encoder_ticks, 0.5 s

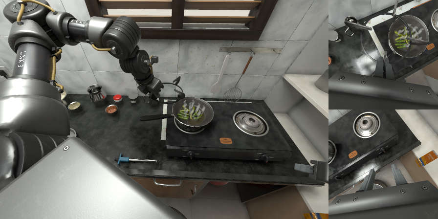R joints 114 48 -112 142 -71 -22 -9, 471 -271 274, 49 9 -86, 17 -99 0, 47. L joints 120 54 -109 133 -73 -7 -22, 487 311 313, 41 -7 -91, -17 -99 0, 3. Torso joints 817. Base. Head 32 47. Camera 118 42 694, 59 36 -73, 53 -85 0
3348,2592,776,3658,1242,1793,1949,47,3413,2661,807,3562,1216,1971,1803,3,817,0,0,2048,2409,2577

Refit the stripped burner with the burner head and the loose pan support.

3348,2599,776,3661,1242,1792,1944,40,3413,2657,808,3566,1215,1968,1810,0,818,0,0,1971,2408,2577
